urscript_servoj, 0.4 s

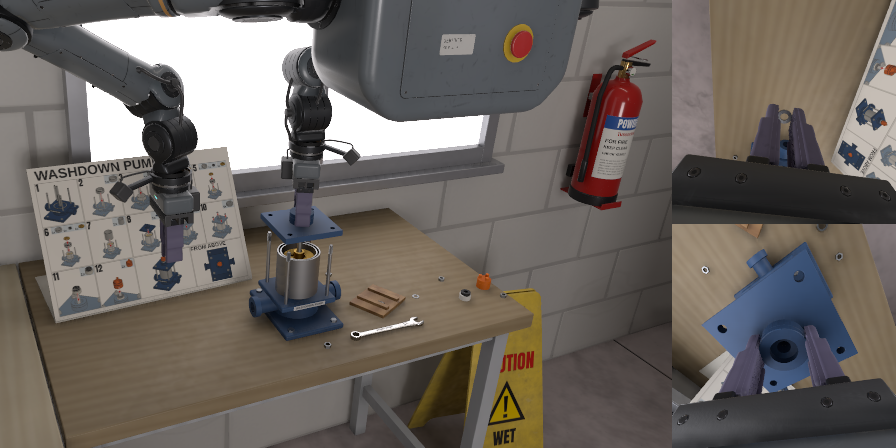R joints 77 8 -112 98 -67 -16 112, 352 -2 1004, 0 0 -100, -92 39 0, 44. L joints 74 56 -116 119 -58 -26 58, 312 269 988, 0 0 -100, 100 0 0, 14. Torso joints 644. Base. Camera -747 577 1570, 78 -47 -42, -48 -87 9
servoj([1.3469, 0.1416, -1.9605, 1.7083, -1.1777, -0.2784, 1.9568]) # right
rq_move(135) # right
servoj([1.2901, 0.9711, -2.0189, 2.0687, -1.0172, -0.4514, 1.0053]) # left
rq_move(217) # left
set_torso([0.644])
set_base([0.000, 0.000, 0.0000])

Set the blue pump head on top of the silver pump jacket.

servoj([1.3137, 0.1292, -1.9909, 1.6537, -1.1351, -0.2939, 1.9161]) # right
rq_move(173) # right
servoj([1.2875, 0.9687, -2.0194, 2.0638, -1.0132, -0.4519, 1.0022]) # left
rq_move(225) # left
set_torso([0.646])
